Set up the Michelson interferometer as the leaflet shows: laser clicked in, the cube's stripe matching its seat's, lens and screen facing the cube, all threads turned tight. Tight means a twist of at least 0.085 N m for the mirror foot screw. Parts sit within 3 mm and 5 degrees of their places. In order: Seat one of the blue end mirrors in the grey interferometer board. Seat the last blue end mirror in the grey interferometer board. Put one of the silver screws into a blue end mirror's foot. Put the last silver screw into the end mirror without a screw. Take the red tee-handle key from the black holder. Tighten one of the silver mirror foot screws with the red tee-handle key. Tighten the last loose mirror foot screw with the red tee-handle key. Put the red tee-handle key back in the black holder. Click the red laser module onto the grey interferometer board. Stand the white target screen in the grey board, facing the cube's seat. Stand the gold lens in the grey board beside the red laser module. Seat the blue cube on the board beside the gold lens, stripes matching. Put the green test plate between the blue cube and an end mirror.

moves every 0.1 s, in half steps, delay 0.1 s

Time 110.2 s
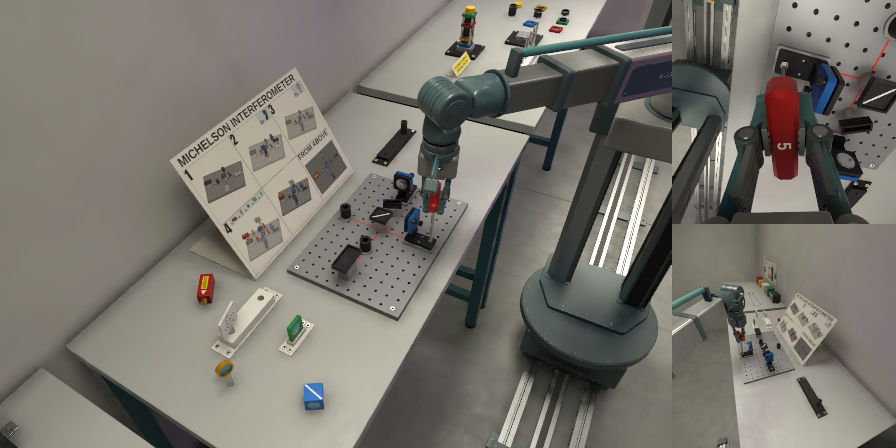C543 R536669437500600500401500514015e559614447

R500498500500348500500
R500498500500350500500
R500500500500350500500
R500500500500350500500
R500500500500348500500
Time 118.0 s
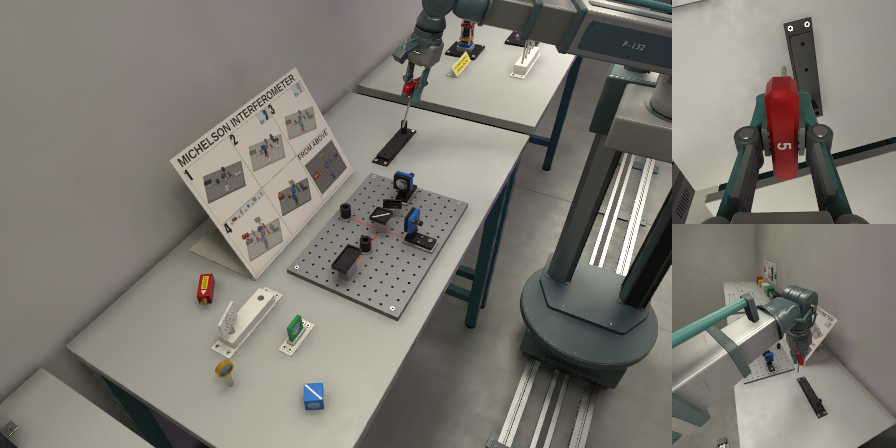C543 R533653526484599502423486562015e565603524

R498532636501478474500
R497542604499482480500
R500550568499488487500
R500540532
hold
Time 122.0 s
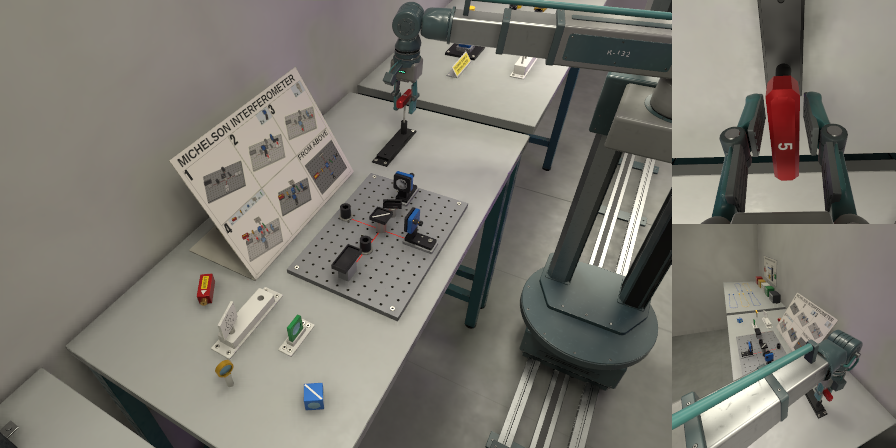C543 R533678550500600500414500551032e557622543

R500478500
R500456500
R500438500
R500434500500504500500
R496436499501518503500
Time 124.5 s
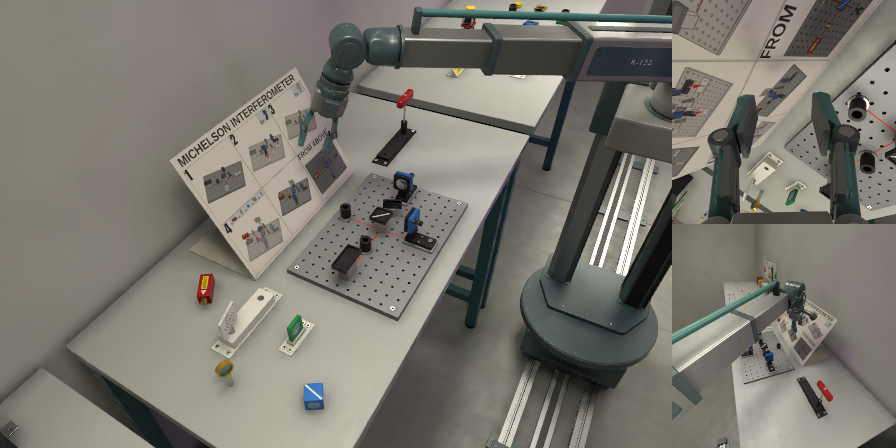C543 R475659483464593497593536502045e520609487

R500500500
hold
hold
B503500500
B510500500
B521500500
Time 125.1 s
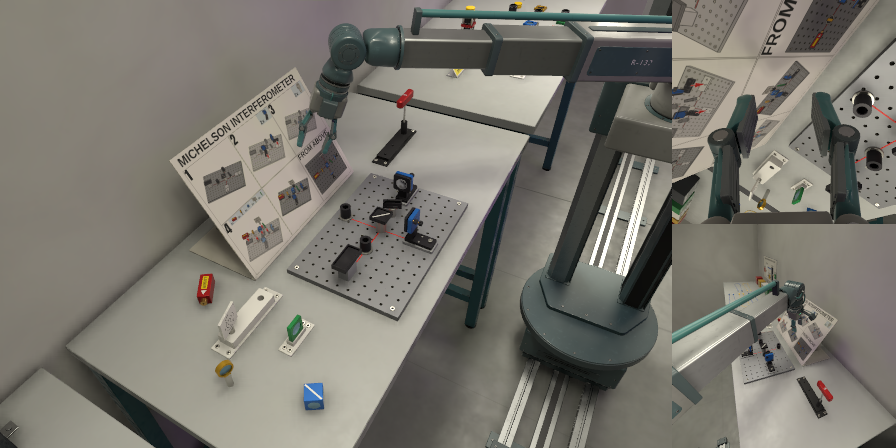C543 R475659482463593497593537500045e520609487

B533500500
B544500500
B553500500
B560500501
B564500501
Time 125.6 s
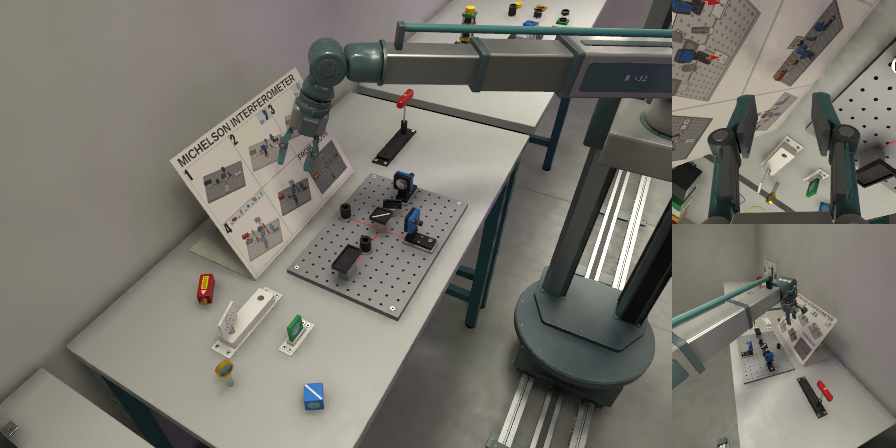C543 R464659464463593496593537500045e511609471

B567500500
B568499500
B567499500
B564500501
B559500500
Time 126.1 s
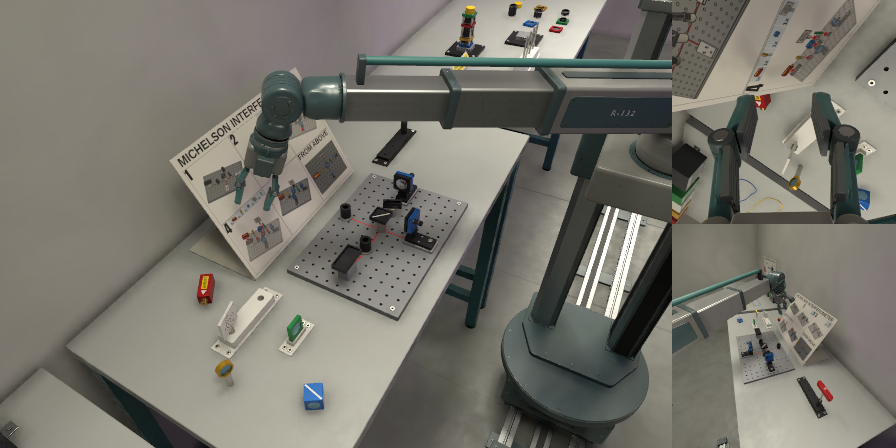C543 R445659433464593497593536500045e493609440

B552500500
B543500500
B534500500
B523500500
B511500500
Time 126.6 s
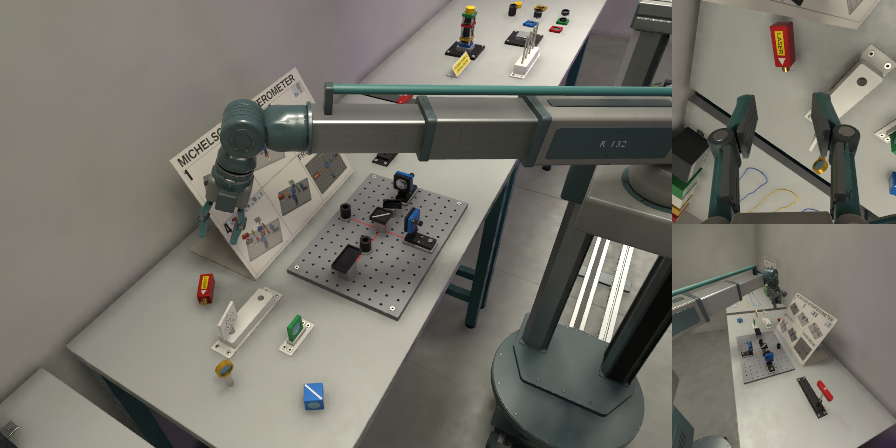C543 R433659411464593497593536500045e478609416

hold
hold
hold
hold
hold
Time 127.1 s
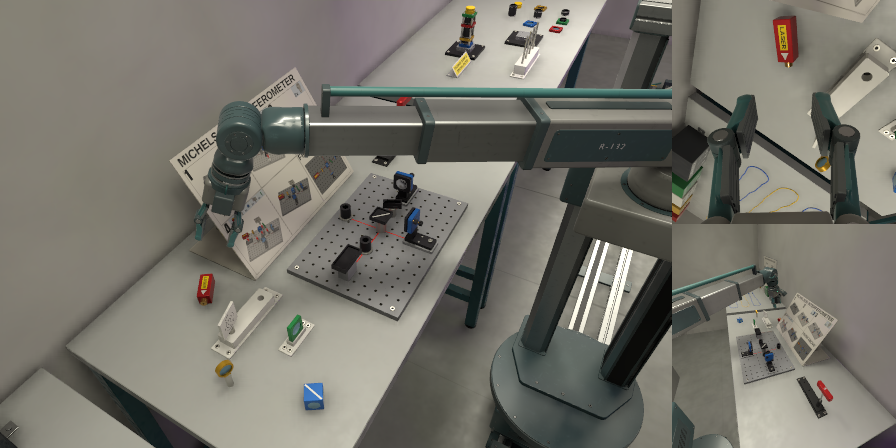C543 R433659411464593497593536500045e478609416

hold
R487524498509500490500
R471550497519498479500
R450578495532498466500
R441592494539498461500
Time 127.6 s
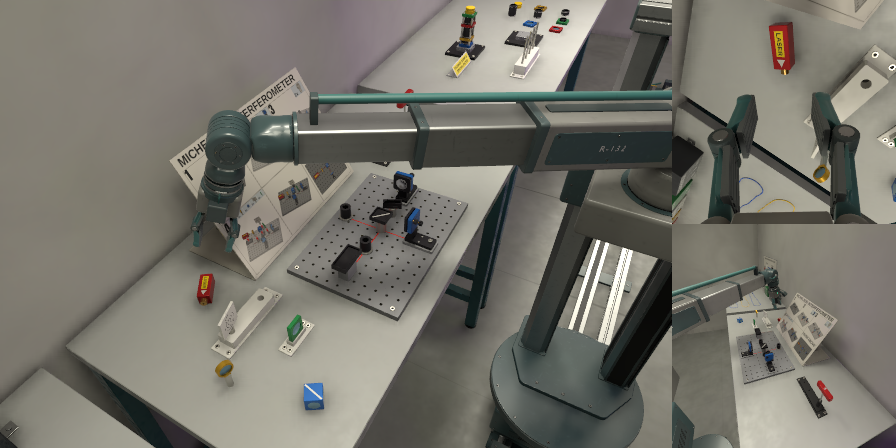C543 R429666411473596505596527504045e469613411

R441600494541498458500
R446600497539500461500
R461588500528500473500
R478570504516500484500
R494542506
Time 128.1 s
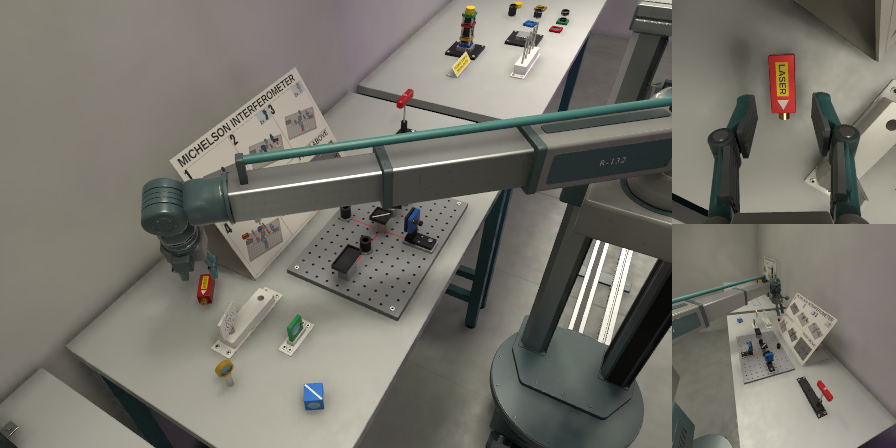C543 R418685410497596528600501508045e445631399

R499520504
hold
hold
hold
R498520503500502500500
R498538506
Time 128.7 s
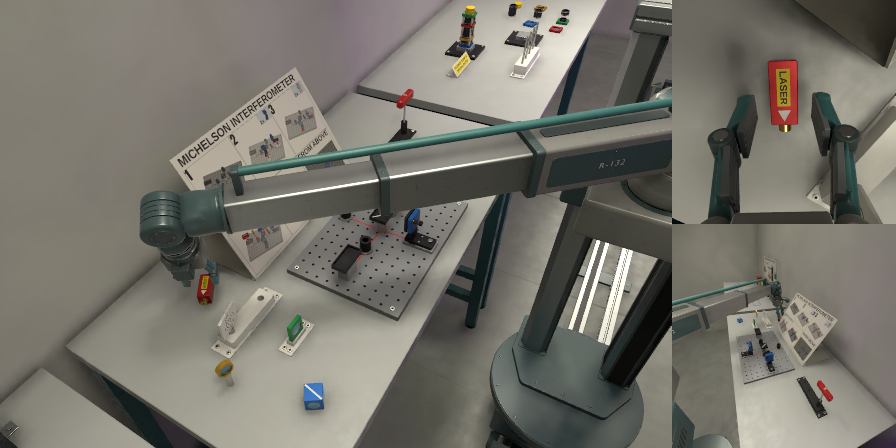C543 R418688411498596529600500508045e444633399

R499546509
R500540507
R499524504
hold
hold
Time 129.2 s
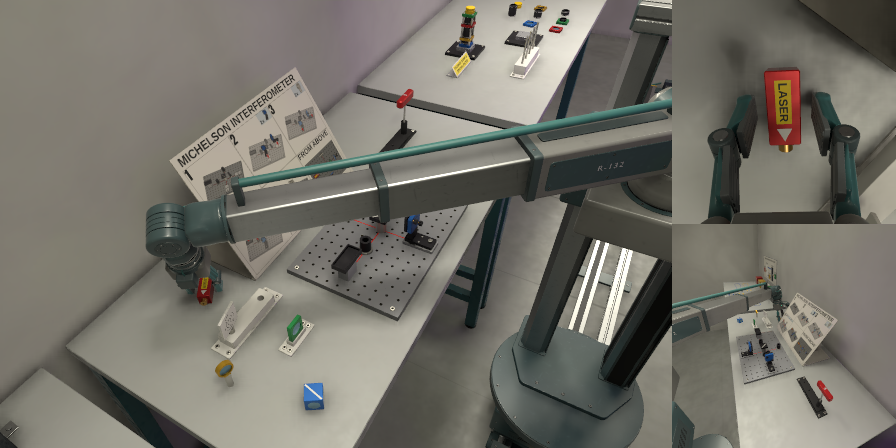C543 R418696412498596529600500507045e444640400

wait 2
R500500500500500500460
R500500500500500500460
R500500500500500500460
R500500500500500500461
hold
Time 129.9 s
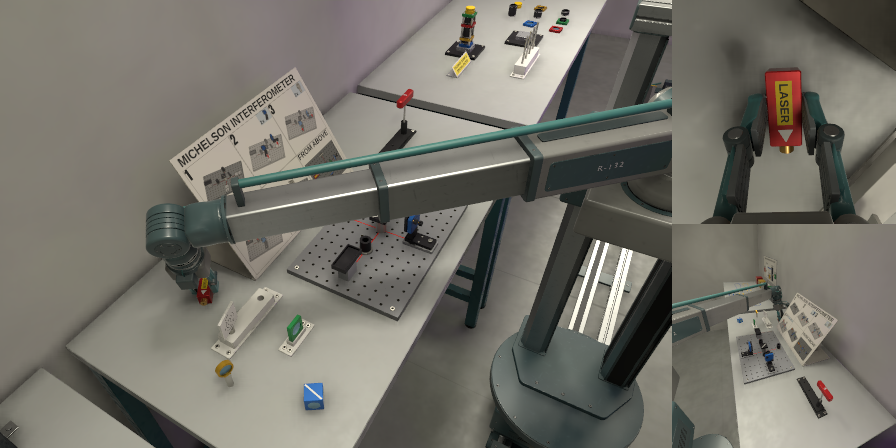C543 R418696412498596529600500507026e444640400

hold
hold
hold
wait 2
R512470496498488499500
R527442492494472501500
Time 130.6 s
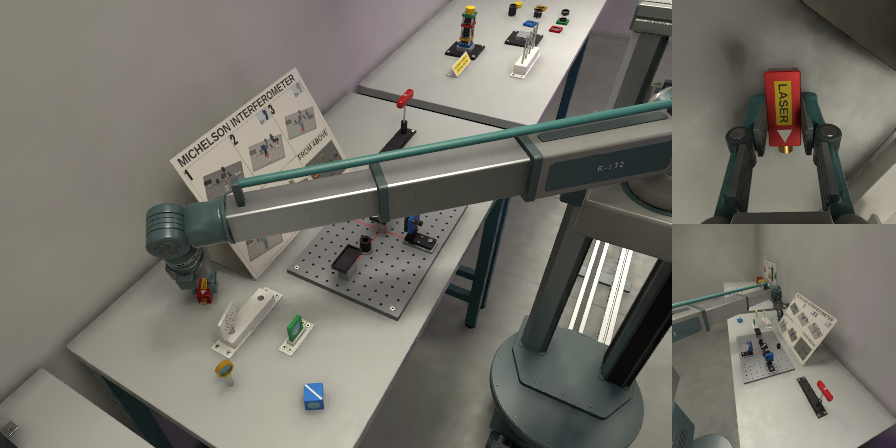C543 R418696412498596529600500507025e444640400

R556432485489442502500
R582446478487416505500
R599466475487398508500
R606474472489390512500
R608476476495388514500
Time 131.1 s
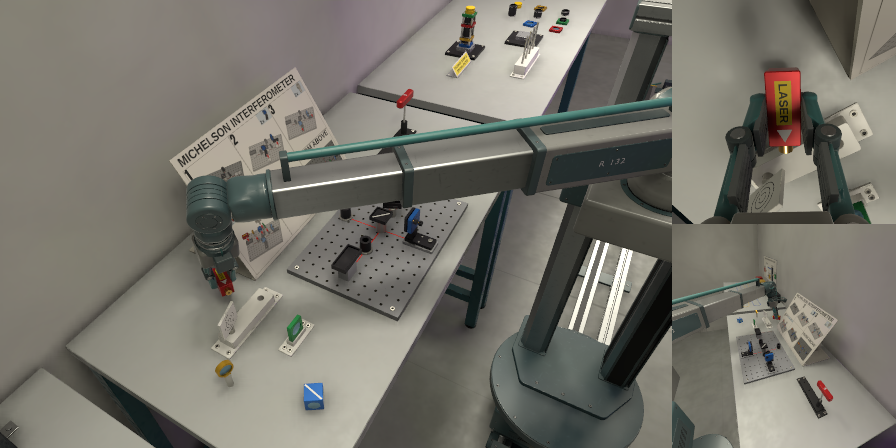C543 R432685408483597516583505555025e463630403

R609476482500388514500
R612474491504388515500
R614474502507388512500
R617472516512388508500
R617474526514388505500
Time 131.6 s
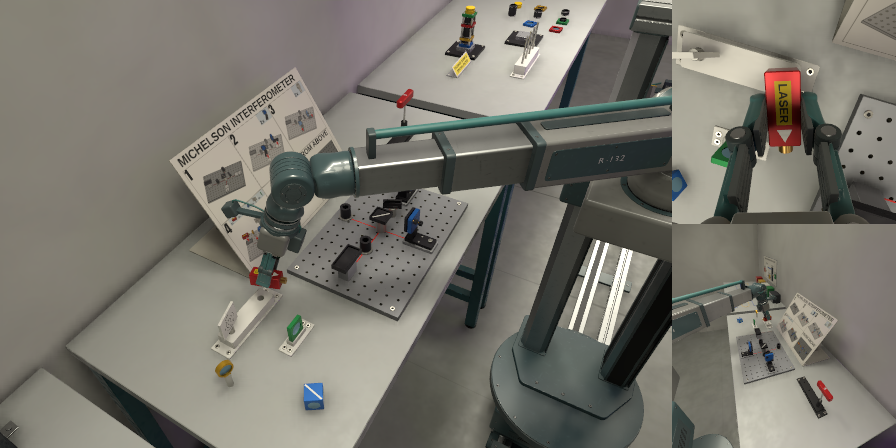C543 R456680406468595496515509598025e496627411

R617474541514388500500
R618474551513388499500
R617474560511388498500
R612478559507392500500
R588502548503414499500
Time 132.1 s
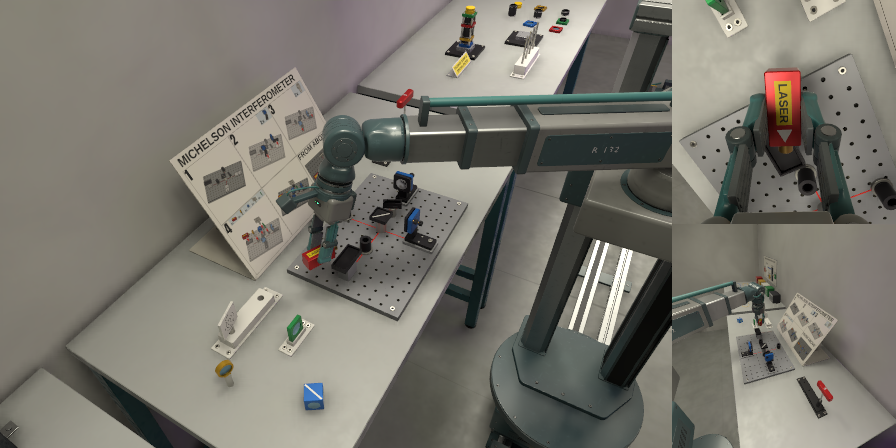C543 R481674415477596481437501578025e518622426

R560524533500440500500
R529528517500468500500
R513518506
hold
hold
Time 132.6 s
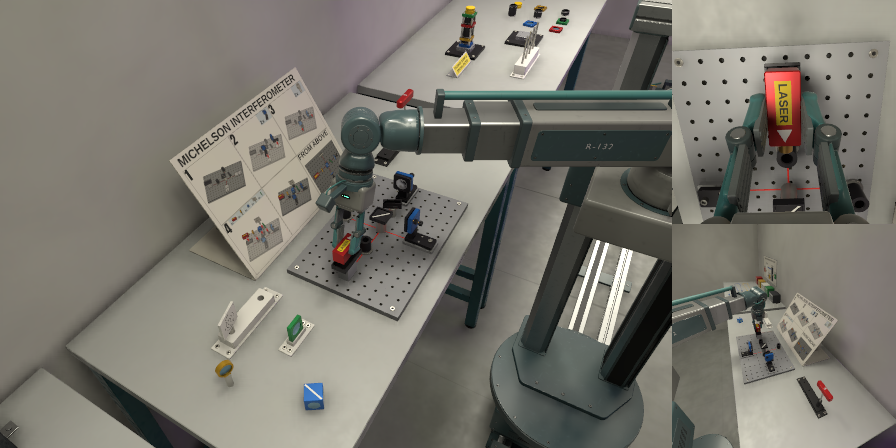C543 R492677421485596475414500552025e525624435

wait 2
R500504500
R500508500
R500512500
R500514500
R500514500
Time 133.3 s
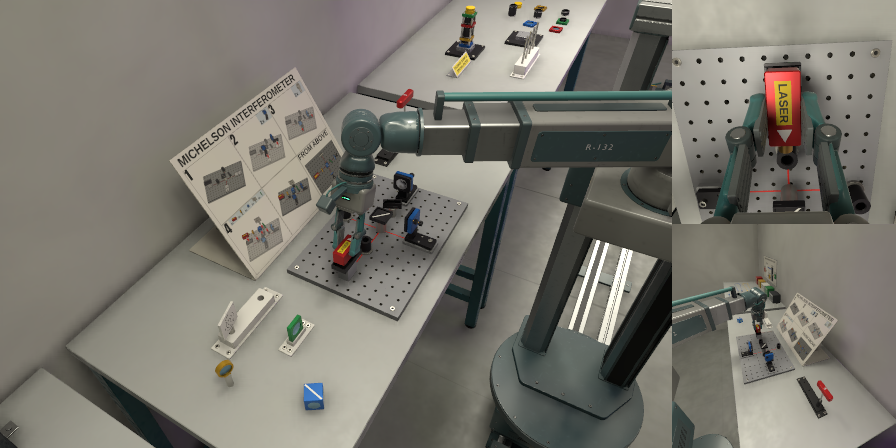C543 R492678421485596475414500552025e525625435

R500514500
R500514500
R500514500
R500514500500498500500
R500520500
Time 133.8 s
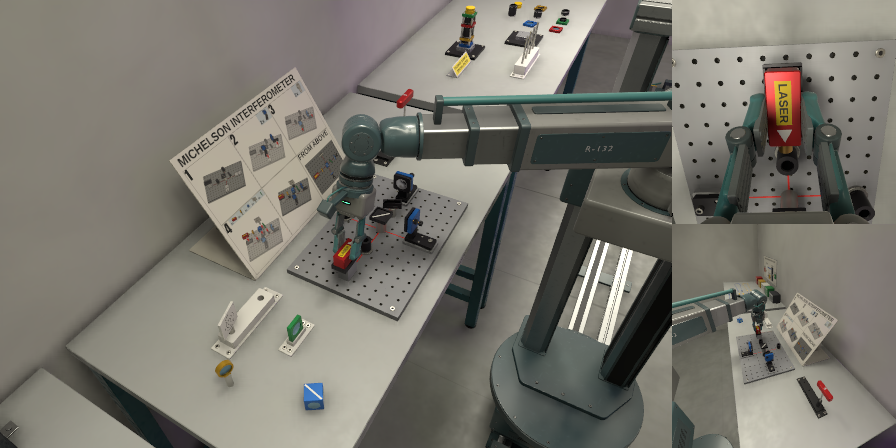C543 R492681421485596475415500552025e525627435

R500524500
R498528499
hold
hold
R500518500
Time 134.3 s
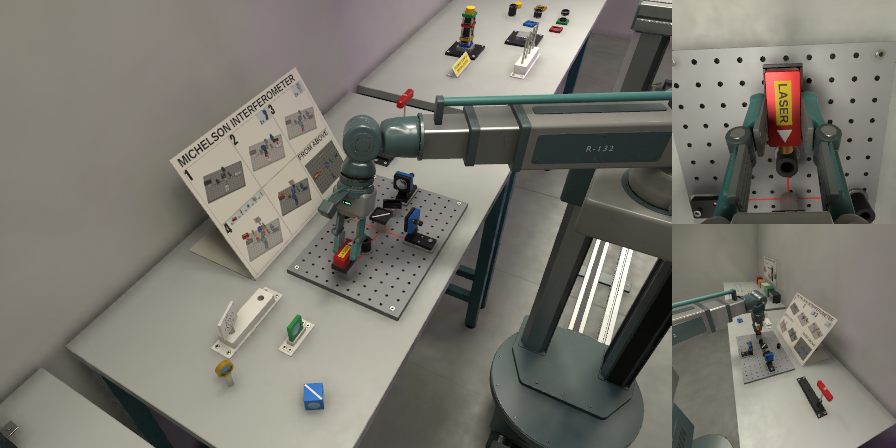C543 R492681421484595474414500551025e525627435

R500508500
R500502500
R500496500
hold
hold
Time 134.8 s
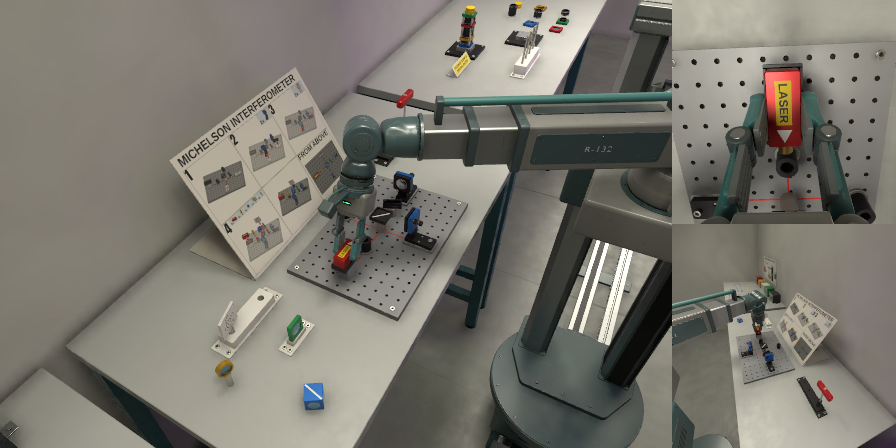C543 R492681421484595474414500551025e526627435

hold
R500500500500500500500
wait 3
R500500500500500500515
hold
hold
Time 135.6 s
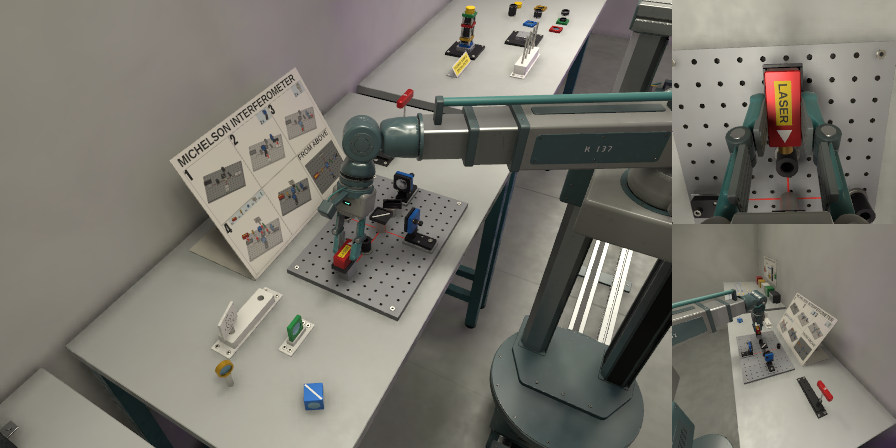C543 R492681421484595474414500551025e526627435

hold
hold
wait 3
R493468496503504499500
R482440488504512498511
R451436465505532496500
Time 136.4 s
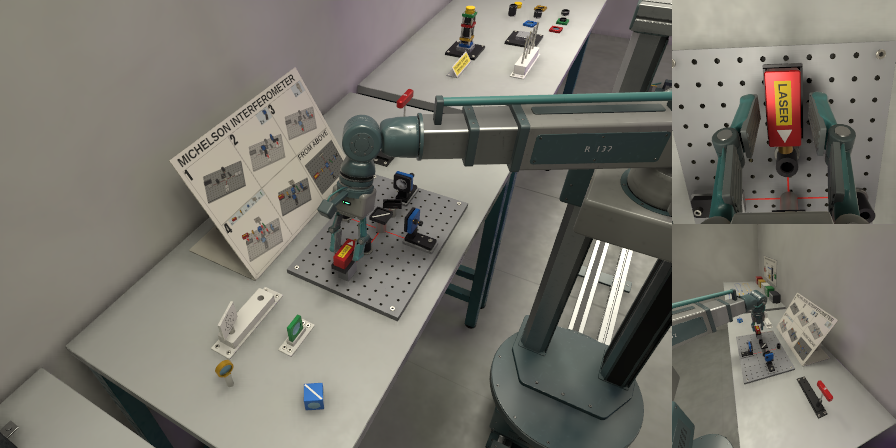C543 R491678421484595475415500552040e525623434

R421458442505554496519
R396482425507572497500
R387492417506580499508
R386496416503582502500
R387498417502584504507
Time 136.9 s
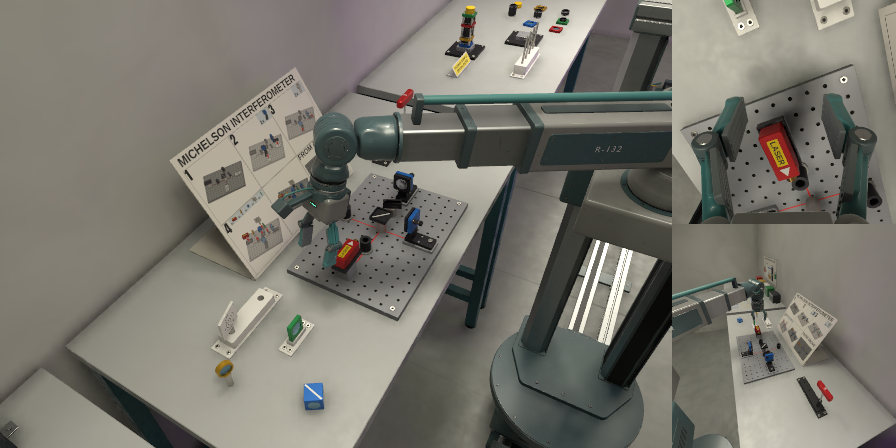C543 R476671409479597486440499580065e512618420

R387500417500584507500
R385498417499584509504
R387500417497584512500
R393504423495580514500
R414520442495562511500
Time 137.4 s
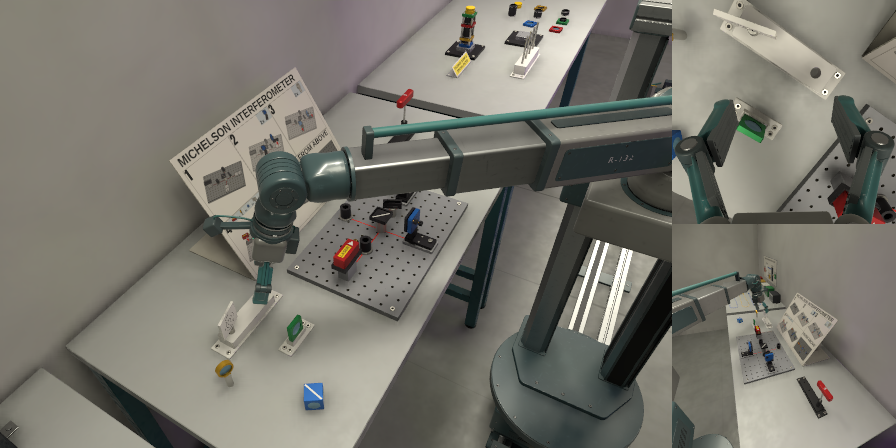C543 R449671390470595504504497600076e488619392

R441536465497540508500
R470534487
hold
R498504499499502502500
hold
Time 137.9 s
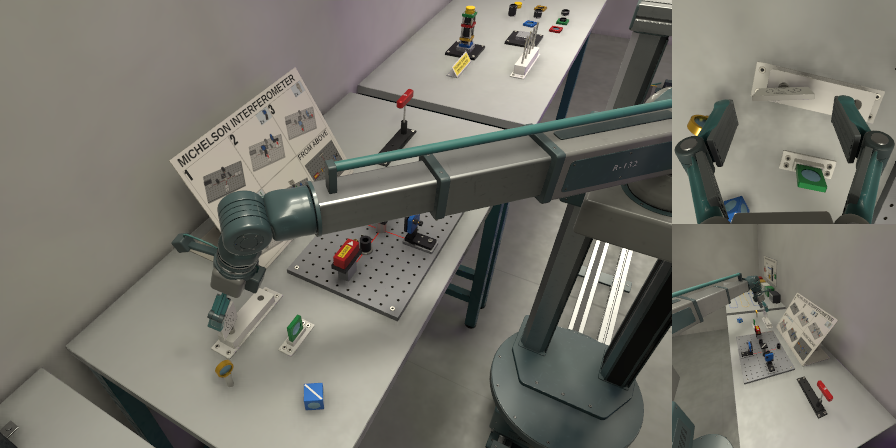C543 R439676384468594510527499596076e481623385

hold
hold
R494526501
R489548502498500499500
R485560504
R486550503
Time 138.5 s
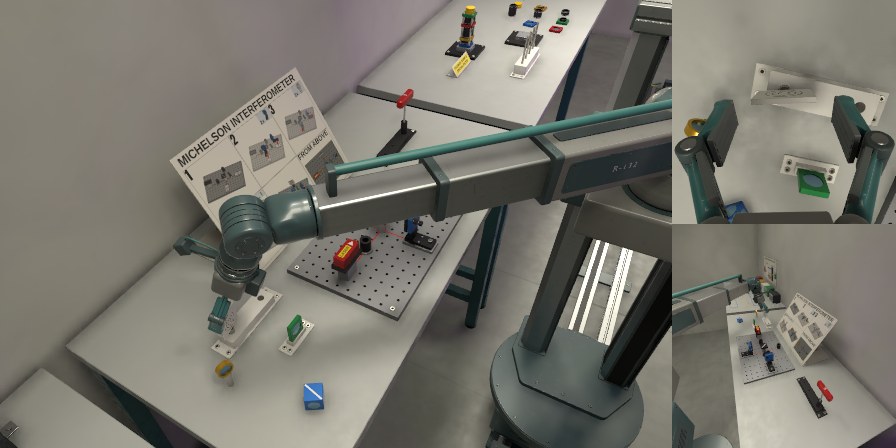C543 R438679384467594510528500596076e481626386

R493532503
hold
hold
hold
R500500500501500498475
hold
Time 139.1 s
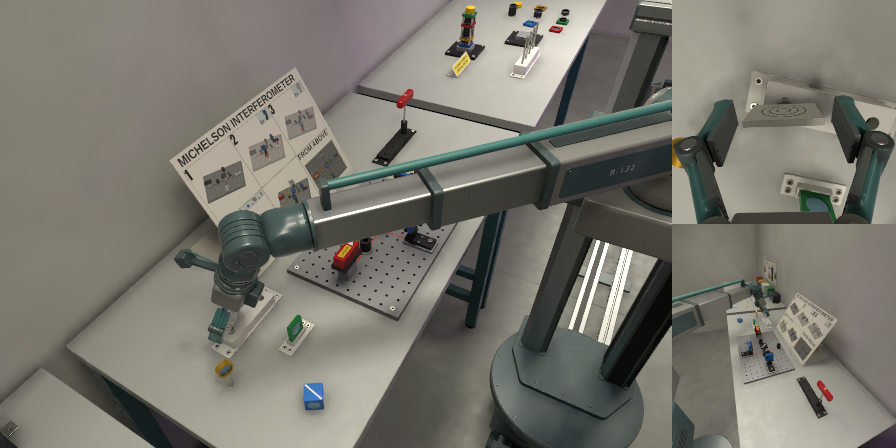C543 R436686385468594509528500596076e479632386

hold
hold
hold
hold
hold
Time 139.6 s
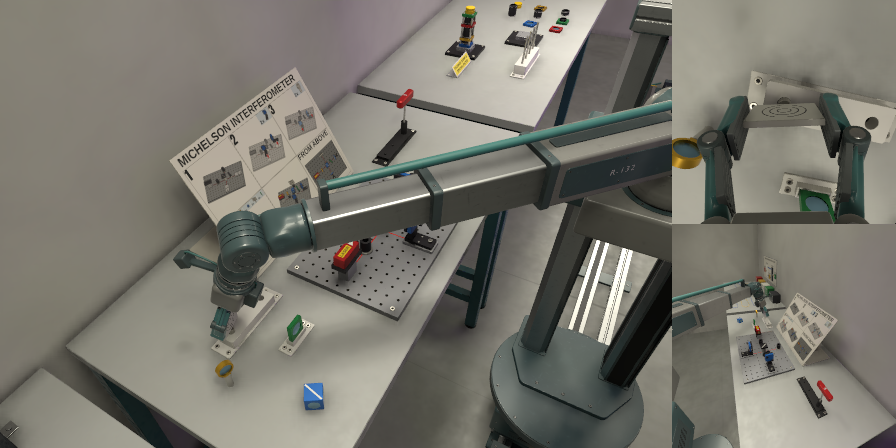C543 R436686385468594510528500596055e478632386

R500500500500500500493
hold
R500500500499500502504
hold
hold
hold
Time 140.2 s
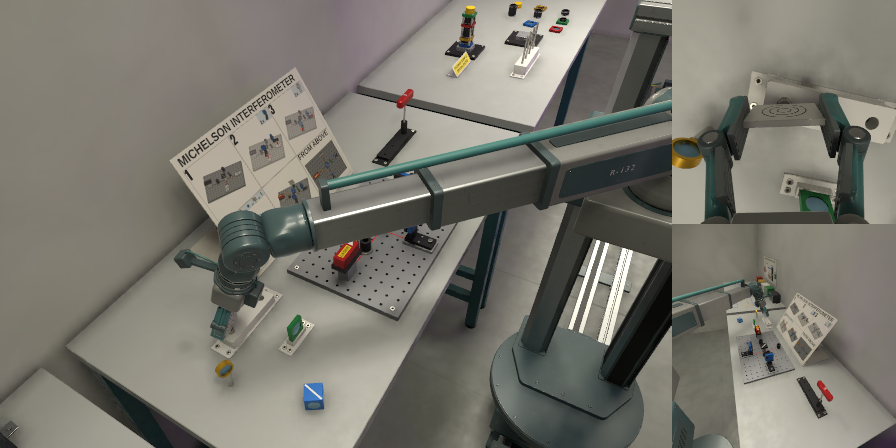C543 R436686385468594509528500596055e479632386

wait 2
R498470499
R502442501
R510418514498500499500
R524420533496502499500
R545440566491506499500
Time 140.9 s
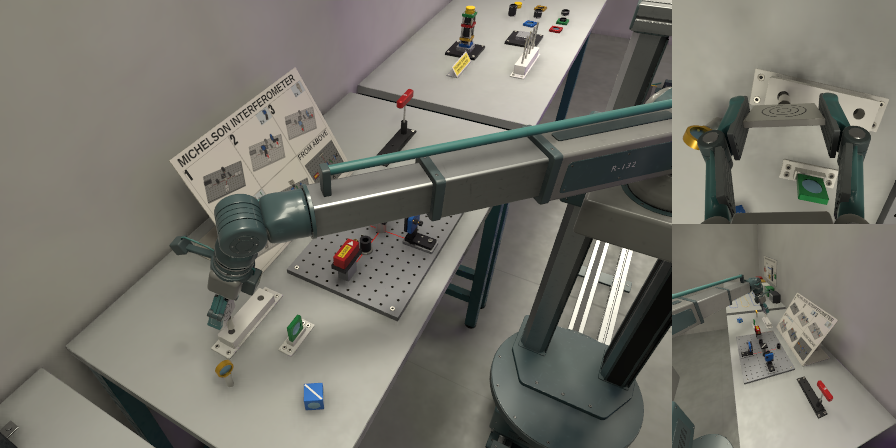C543 R437677386468594509528501596055e479625387

R566466595486508500500
R578484613483510500500
R582494621483512500500
R582494621486512500500
R582494621490514500500
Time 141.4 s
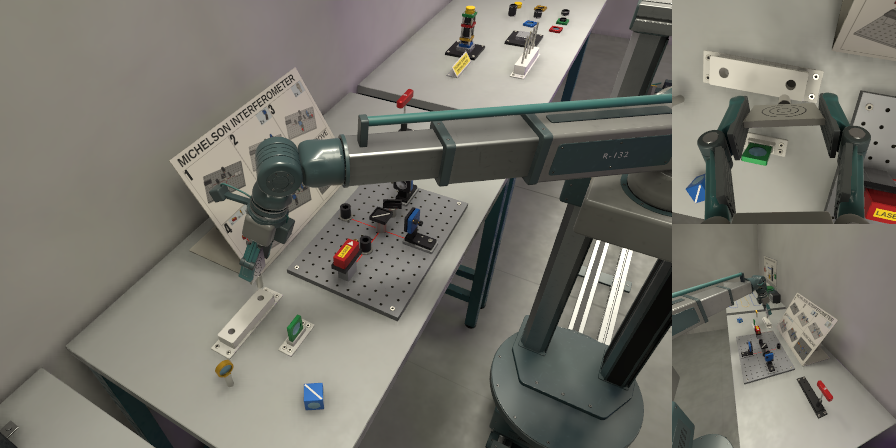C543 R452670406468595501534511593055e492618407

R584494622494512501500
R584494622499512502500
R584494622504512501500
R584494622509512501500
R583496624513512499500
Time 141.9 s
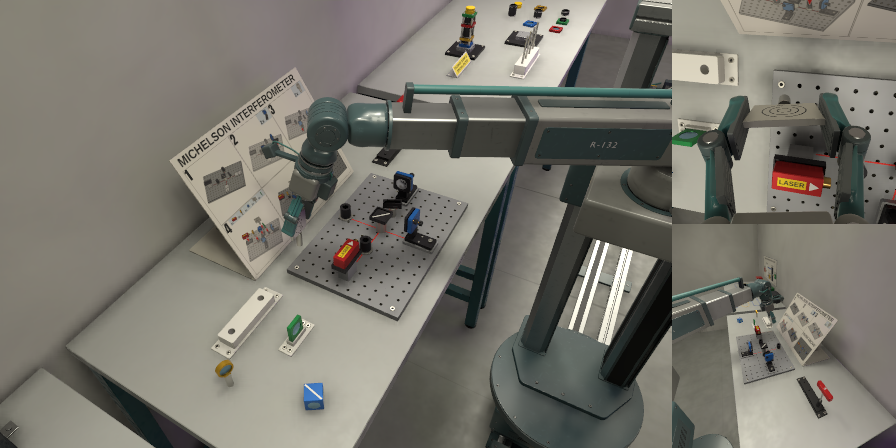C543 R470669433467594501542514590055e511617430

R583496624516510498500
R581496623518512495500
R579498616518512495500
R562516590515510496500
R542534560
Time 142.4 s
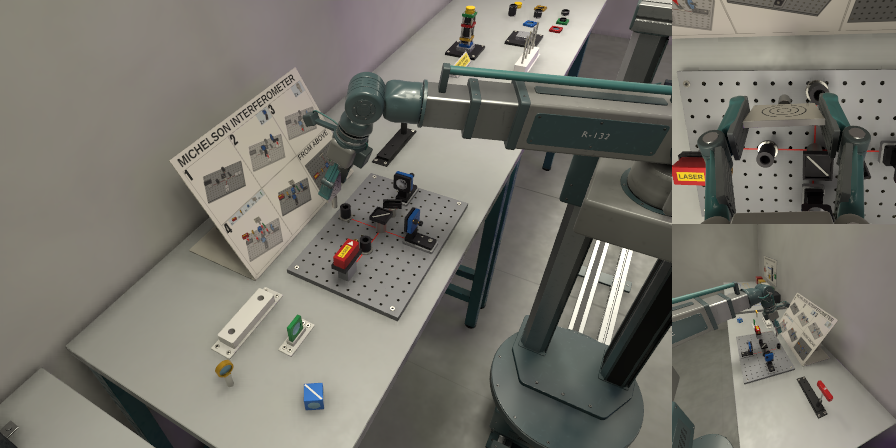C543 R487668458469594514550504587055e528617446

R519536530506502499500
R507522512
hold
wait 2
R500502500
R500506500501500498500
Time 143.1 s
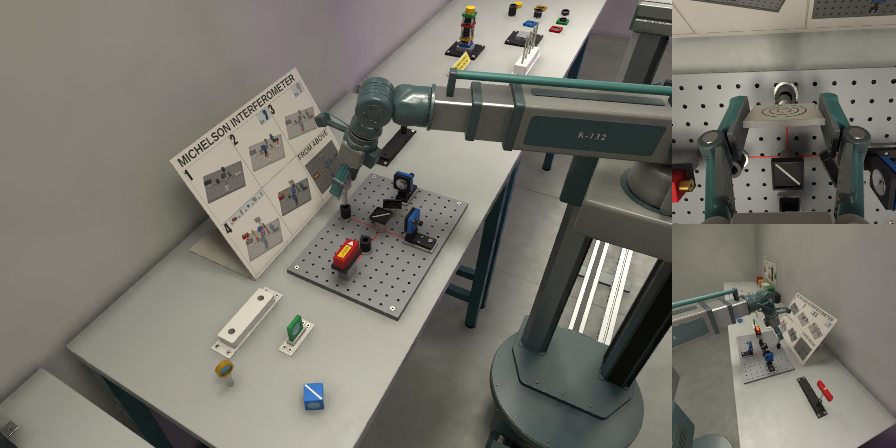C543 R491673464470594517551500586055e532621450

R501510503
R499512502
R499514502
R500514500
R500514500
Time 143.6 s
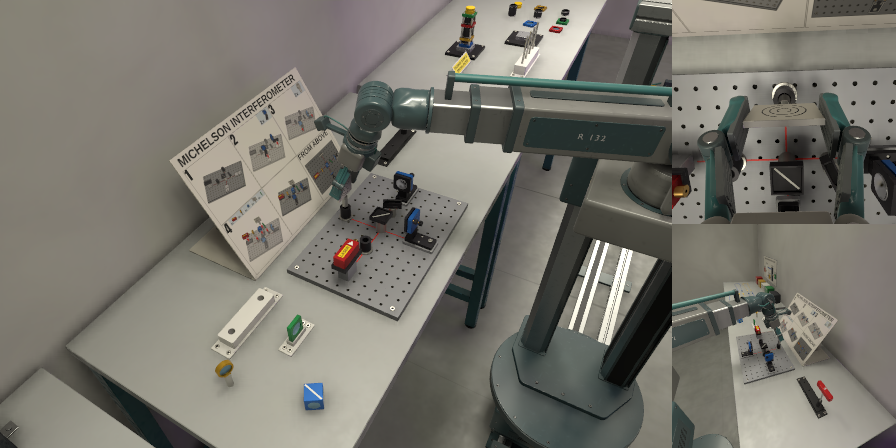C543 R491676464471594518551499586055e532624450

R500512500
R500514500
R500514500
R500514500
R500514500
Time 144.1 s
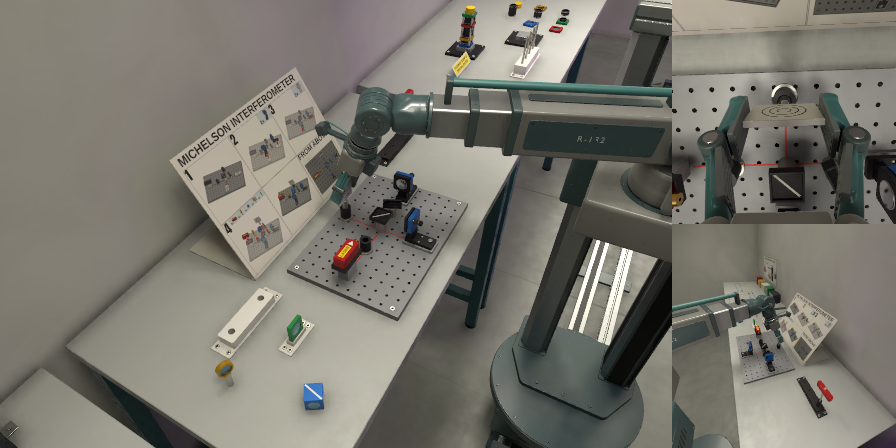C543 R491679464471594518551500586055e532626450

R500514500
R500514500
R500514500
R500512500
hold
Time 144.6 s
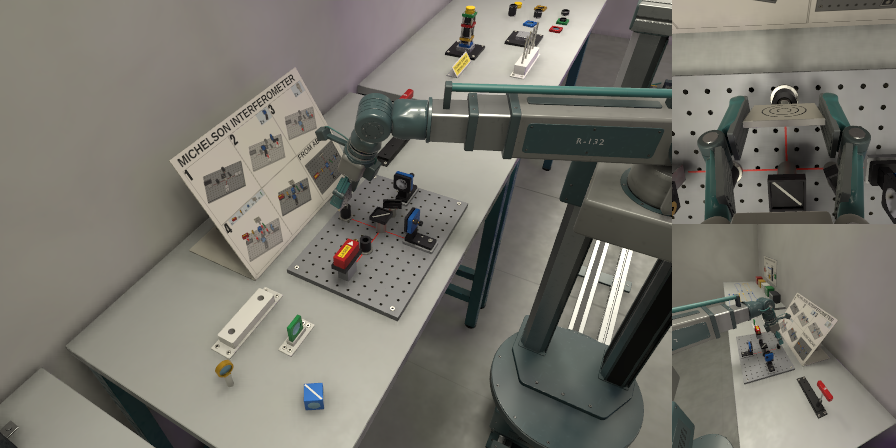C543 R491682464471594518551500586055e532629450

hold
R500502500500500500515
hold
hold
hold
hold
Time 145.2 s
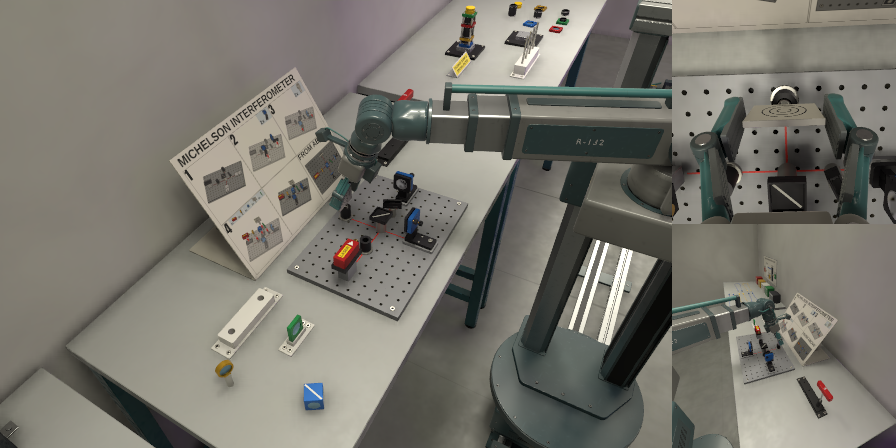C543 R491682464471594518551500586068e532629450

hold
hold
hold
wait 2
R500480500
R502458497
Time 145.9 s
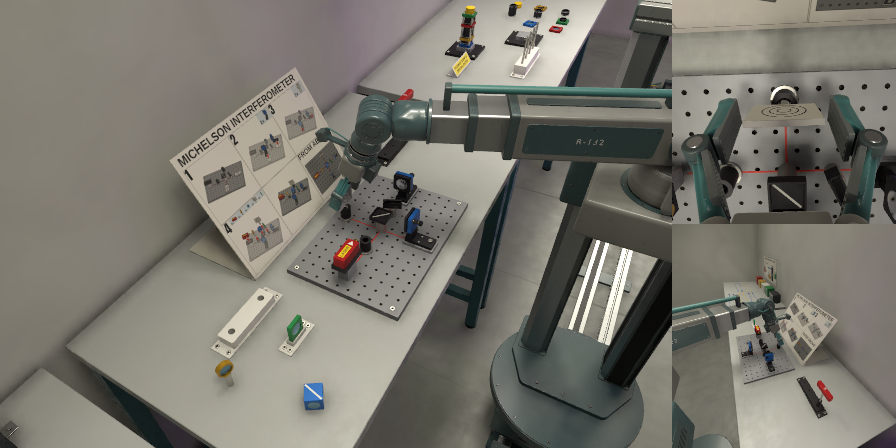C543 R491682464471594518551500586070e532629450

R512440486
R518438466497500501497
R500456432491502503500
R472476399484506506494
R446492377478508507500
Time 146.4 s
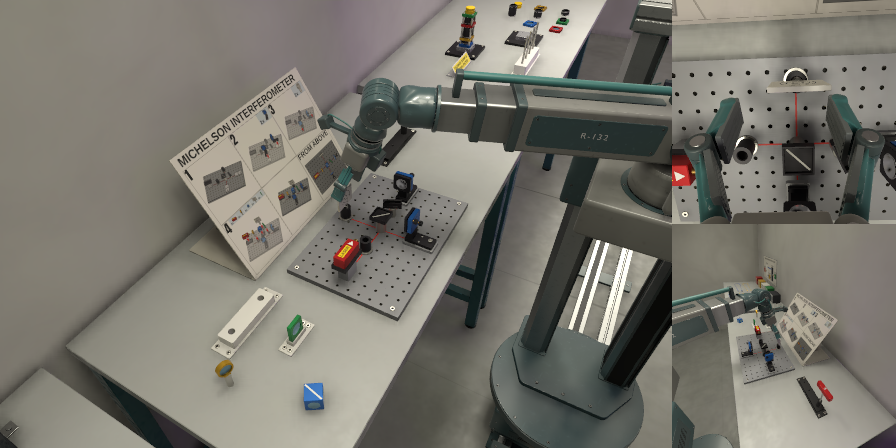C543 R492671457470594515552503586064e534620447

R434500369477510506497
R433502368475510505500
R433502368476510503500
R433502368480510501497
R431502369484510499495
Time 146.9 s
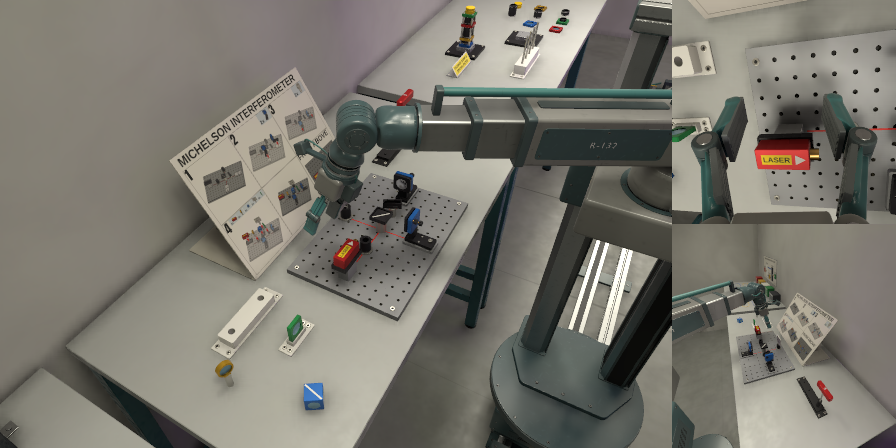C543 R478671429467594502557518580060e523619431

R431502369488510497500
R431502369492510494500
R433502370496510492500
R433504370501510491497
R433504370507510490500
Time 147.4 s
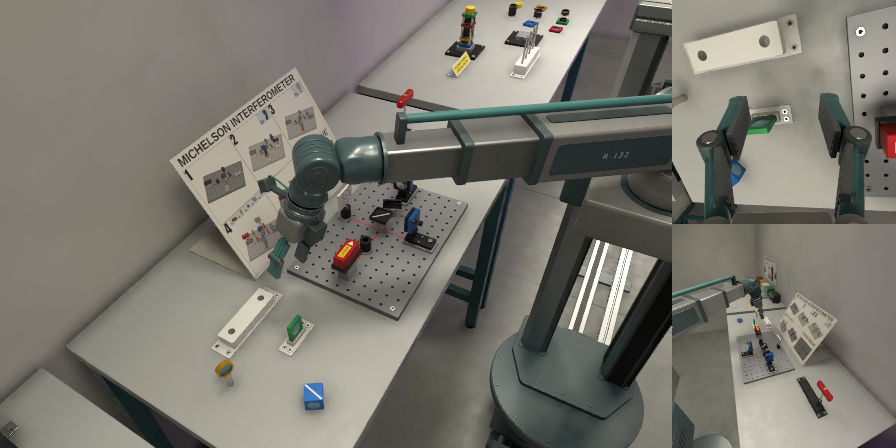C543 R464672401471596498564521574055e507619409

R433504370512512489500
R435502371517512490500
R434502373518514491497
R434502373522516493500
R436506380521516495500
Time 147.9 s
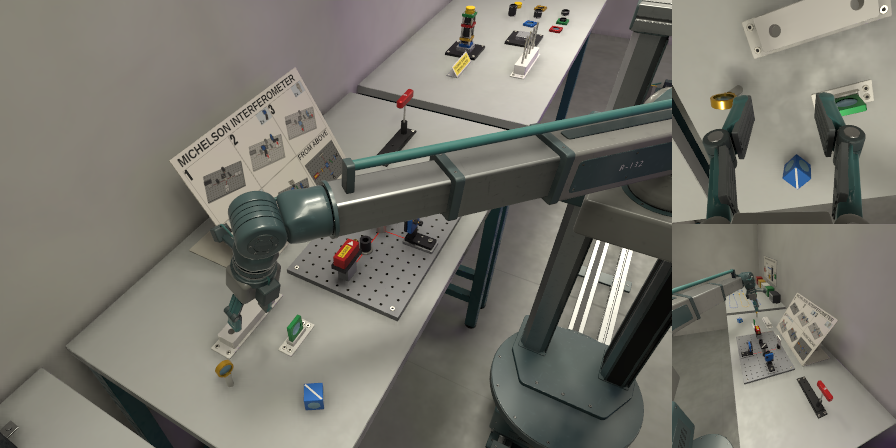C543 R449672374478597511572508569050e487619379

R449522408517512497500
R463538444511508498500
R481536475
hold
R498506499
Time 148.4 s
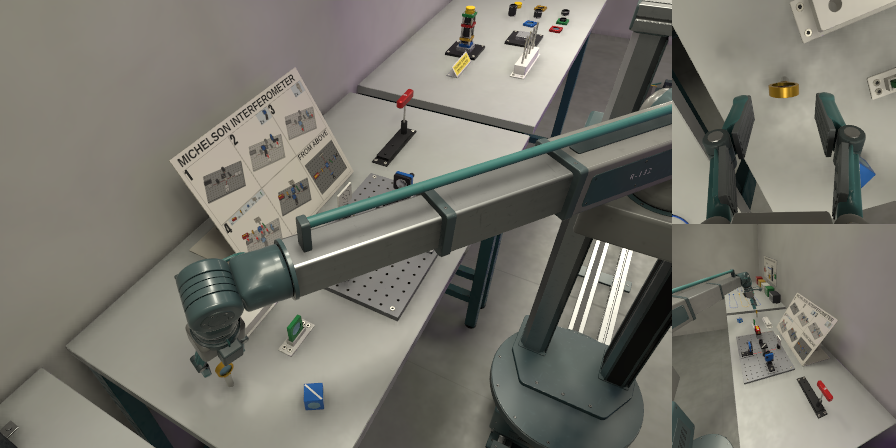C543 R440678359482596522577500564050e474623356

hold
hold
hold
R497526505
R493548510502498501500
R492560512
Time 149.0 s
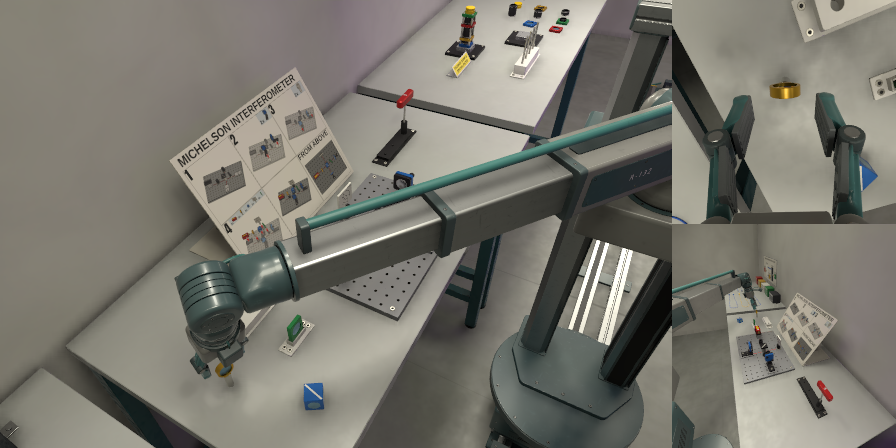C543 R440679359482596522577500564050e473625356

R493550510
R497532505
hold
hold
hold
